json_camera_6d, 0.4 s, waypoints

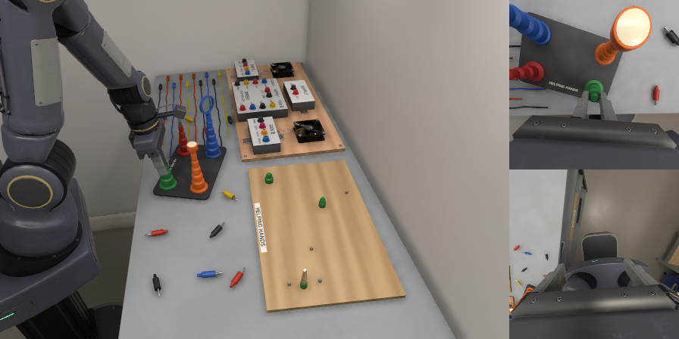R -423 120 416, 3 76 64, -90 31 -32, 110. L -230 -6 952, 16 75 64, 4 64 -76, 20. Base. Camera 671, -3 -76 -64
{"right": {"position": [-0.423, 0.120, 0.416], "rotation": [0.441, 0.569, -0.694, -0.897, 0.305, -0.320], "gripper": 0.110}, "left": {"position": [-0.230, -0.006, 0.952], "rotation": [0.986, -0.150, -0.077, 0.038, 0.644, -0.764], "gripper": 0.020}, "base": [0.000, 0.000, 0.000]}

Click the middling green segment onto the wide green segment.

{"right": {"position": [-0.423, 0.121, 0.416], "rotation": [0.441, 0.569, -0.694, -0.897, 0.306, -0.320], "gripper": 0.110}, "left": {"position": [-0.231, -0.008, 0.951], "rotation": [0.984, -0.161, -0.077, 0.046, 0.646, -0.762], "gripper": 0.034}, "base": [0.000, 0.000, -0.001]}
